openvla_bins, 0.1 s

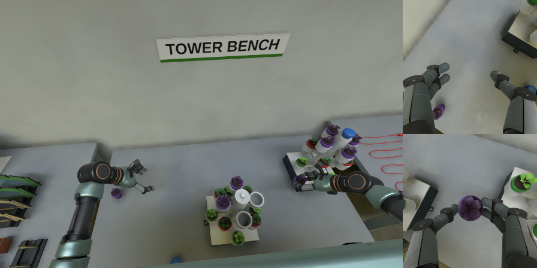R 431 205 761, -32 20 92, 84 -39 38, 39, tips 0 -28 145, 12 28 146, -12 28 147. L -235 194 744, 41 31 86, 57 65 -50, 76, tips 0 47 145, 12 -45 147, -12 -46 147. Base. Head -5 52. Camera 1634, 0 -61 -79

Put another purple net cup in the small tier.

111 121 117 130 113 109 49 128 128 128 128 128 128 128 128 128 128 128 128 128 128 128 153 128 128 128 128 128 128 128 128 128 128 128 128 128 128
